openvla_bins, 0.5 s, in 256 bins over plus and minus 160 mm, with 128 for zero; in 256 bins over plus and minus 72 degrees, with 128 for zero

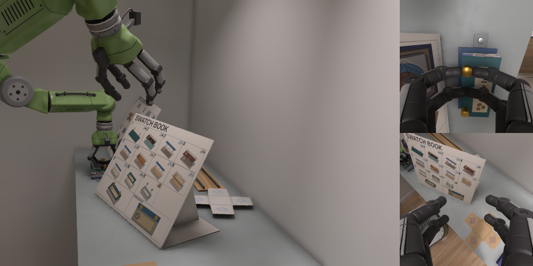R -130 -86 777, 23 66 71, 89 15 -43, 63, tips 18 -40 147, 18 40 147, -18 40 147, -18 -40 147. L -361 131 1436, -5 97 22, -94 3 -33, 10, tips 19 14 130, 18 -12 130, -18 -6 130, -18 5 130. Base. Camera 496, 6 -97 -22

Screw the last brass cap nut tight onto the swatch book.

128 128 128 128 128 128 130 128 128 128 128 128 128 128 128 128 128 128 128 137 129 127 126 184 141 0 128 131 130 128 123 130 128 123 131 128 133 131 128 128 128
